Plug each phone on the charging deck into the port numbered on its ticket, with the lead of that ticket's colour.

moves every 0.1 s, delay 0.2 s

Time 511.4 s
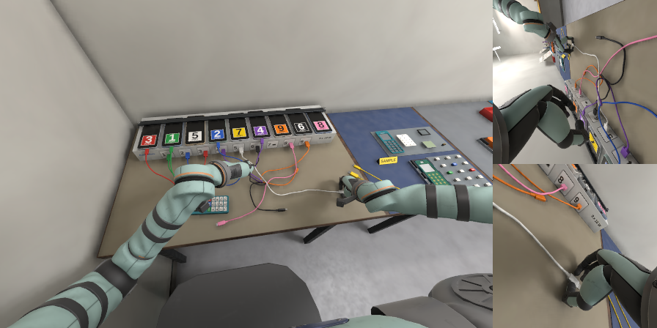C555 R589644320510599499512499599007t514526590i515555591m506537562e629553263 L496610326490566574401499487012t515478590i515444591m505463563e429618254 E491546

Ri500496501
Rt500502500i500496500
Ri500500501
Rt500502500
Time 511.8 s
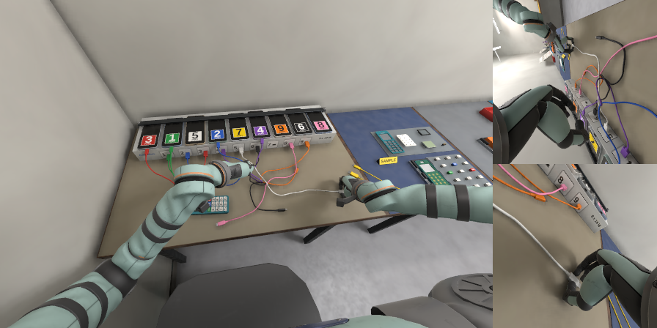C555 R589644320510599499512499599005t514528590i515554591m506537562e629553263 L496610326490566574401499487012t515478590i515444591m505463563e429618254 E491546

hold
Rt501502501
Rt501503500i500501501
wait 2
Rt500502500
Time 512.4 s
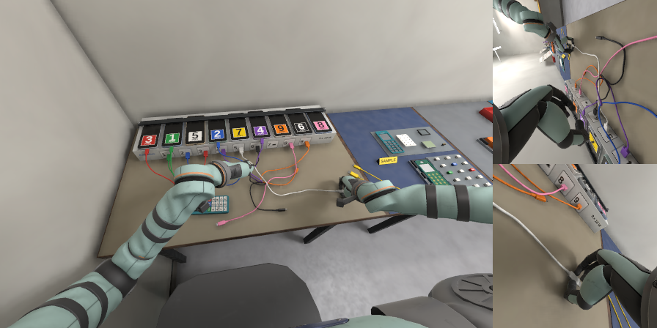C555 R589644320510599499512500599003t514530590i515555591m506537562e629553264 L496610326490566574401499487012t515478590i515444591m505463563e430618254 E491546

Ri500501501
hold
Rt500499499i500499500
Rt501501498i501496499m500500498
Rt501504497i501493498m500500497
hold
R499500498m500500497
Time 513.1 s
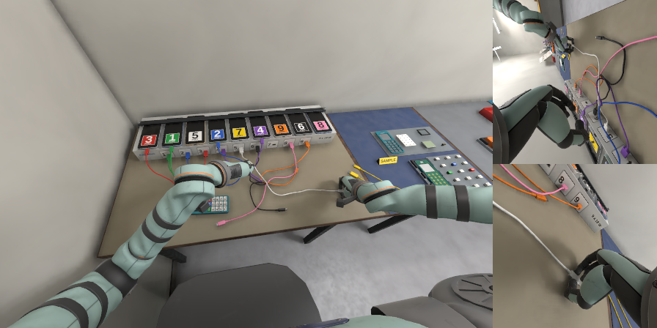C555 R589644320510599499512500599002t515532589i515555590m506537562e629553264 L496610326490566574401499487012t515478590i515444591m505463563e430618254 E491546

R499499498m500500497
R499497498
R499491498m500500497
R498484500t501505498
